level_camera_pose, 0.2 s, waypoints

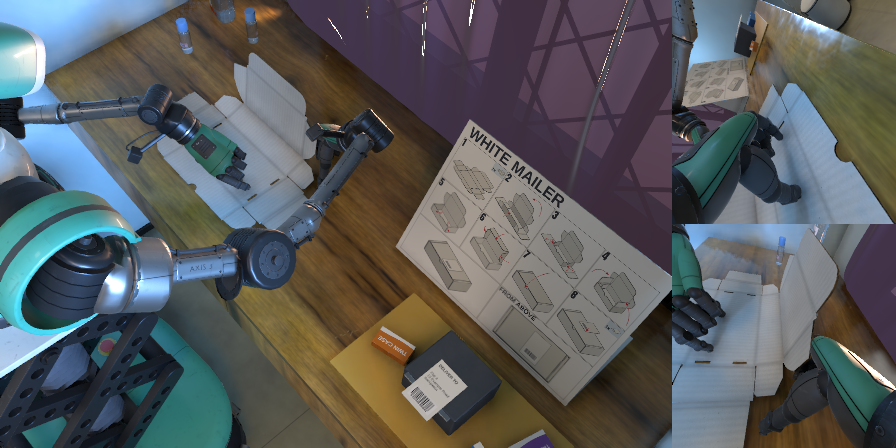R -49 1153 897, -34 92 -19, -33 7 94, 71, tips 15 -12 123, 16 106 124, 6 44 74, -10 40 66, -21 39 60. L -214 1170 889, 34 90 29, -67 2 74, 49, tips 10 -2 123, 12 -87 125, 6 -44 73, -10 -41 64, -21 -39 58. Base. Camera 1185, 0 84 55, 100 0 0
R488788474466592481467507594071t500500500i500500500m500500500r500500500l500500500 L446793472534590529433502574049t500500500i500500500m500500500r500500500l500500500 B500500500

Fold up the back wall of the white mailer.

R484788472467592480465508593073i500503499 L447798474532591528433501574047t506497501i502498501r500500499l499500499
